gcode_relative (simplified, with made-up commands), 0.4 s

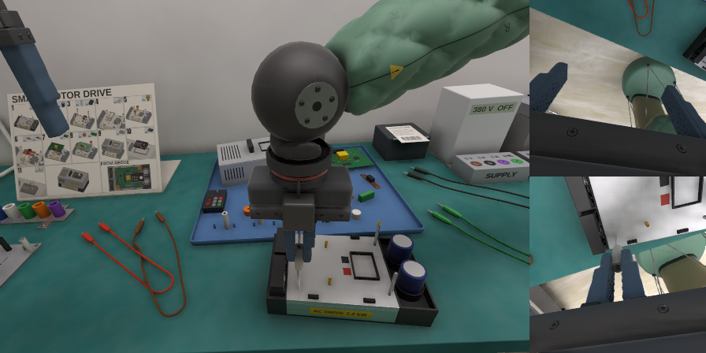R 516 162 977, 0 0 -100, -28 -96 0, 10. L 532 446 1183, 0 0 -100, 0 -100 0, 110. Camera 278 228 1251, 84 -10 -53, -16 -98 -7

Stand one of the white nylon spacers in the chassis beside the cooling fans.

T1 G91 G1 X0.5 Y0.3 Z-26.3 A0.0 B0.0 C0.0 S0.3
